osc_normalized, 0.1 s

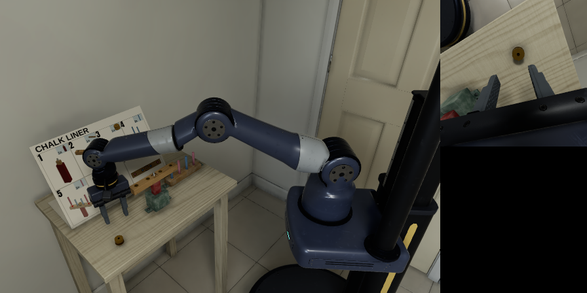R 707 60 97, -6 6 -100, 76 65 -1, 49. Base. Camera 333 759 813, 6 -84 -54, -100 -7 0

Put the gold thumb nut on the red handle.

[0.014, 0.024, -0.065, -0.027, -0.019, 0.080, 0.12, 0.000, 0.000, 0.000]
